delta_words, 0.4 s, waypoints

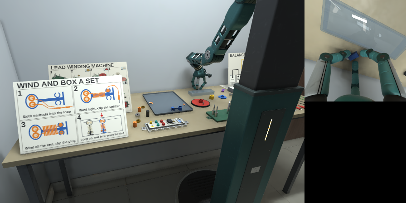R 356 445 1285, 0 100 0, -99 0 -17, 30, tips 0 -23 152, 20 12 152, -20 12 153. Base. Camera 468, 0 40 92, 100 -1 0

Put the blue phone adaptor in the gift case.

R down 3 near 1 tipaway 0 close 5t500503501i498498501m504497500 B500500500
